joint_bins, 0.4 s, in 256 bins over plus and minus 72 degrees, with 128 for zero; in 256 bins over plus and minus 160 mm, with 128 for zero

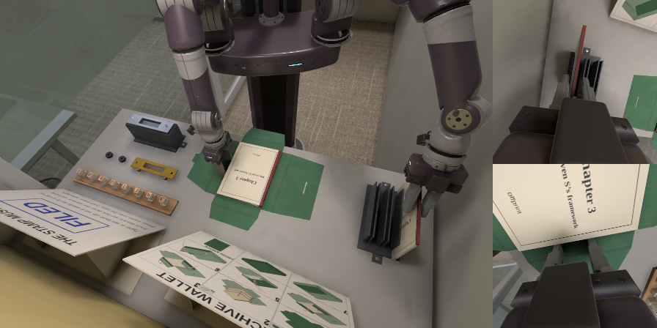R joints -2 37 29 102 12 12 -81, 410 -170 14, 1 4 -100, 94 -33 -1, 50. L joints 18 40 28 62 30 32 -61, 624 311 134, 42 -14 -90, -32 -95 -1, 24. Torso joints 770. Base. Camera 873 -5 722, -54 -11 -83, -3 99 -11

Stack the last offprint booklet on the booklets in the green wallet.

128 128 128 128 128 128 128 135 128 128 128 128 128 128 128 1 128 128 128 128
